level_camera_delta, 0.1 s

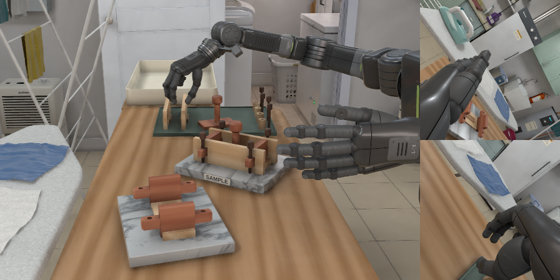R -82 383 1352, -23 97 -4, -85 -22 -48, 30, tips 15 24 124, 24 69 126, 6 69 125, -10 40 66, -21 39 59. L 170 222 700, -58 -6 81, 81 -14 56, 28, tips 55 -104 74, 26 -141 101, 5 -153 102, -17 -145 97, -40 -123 85. Base. Camera 506, 0 35 94, 100 0 0

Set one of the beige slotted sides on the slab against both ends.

R501504560497520498501t500499500m500500500r500500500l500500500 Li500497496m500500500r500500500l500500501 B500500500
